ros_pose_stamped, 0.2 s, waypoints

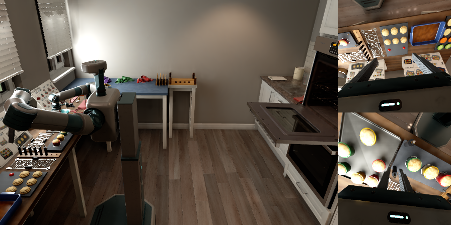R 534 -353 74, 0 0 -100, -28 96 0, 30. L 479 271 356, 33 -1 -94, 1 100 -1, 126. Base. Camera -367 1487 1057, -1 -91 -42, -100 1 1
right_pose: {position: {x: 0.5343, y: -0.3533, z: 0.0739}, orientation: {x: -0.143, y: 0.990, z: 0.002, w: 0.001}}
right_gripper: {position: 0.0297}
left_pose: {position: {x: 0.4789, y: 0.2711, z: 0.3562}, orientation: {x: 0.003, y: 0.986, z: -0.003, w: 0.167}}
left_gripper: {position: 0.1263}
base: {forward: 0.0000, left: 0.0000, turn_left: 0.000}

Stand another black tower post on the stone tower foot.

right_pose: {position: {x: 0.5343, y: -0.3533, z: 0.0735}, orientation: {x: -0.143, y: 0.990, z: 0.001, w: 0.001}}
right_gripper: {position: 0.0337}
left_pose: {position: {x: 0.4789, y: 0.2710, z: 0.3563}, orientation: {x: 0.003, y: 0.986, z: -0.003, w: 0.167}}
base: {forward: 0.0000, left: 0.0001, turn_left: 0.001}
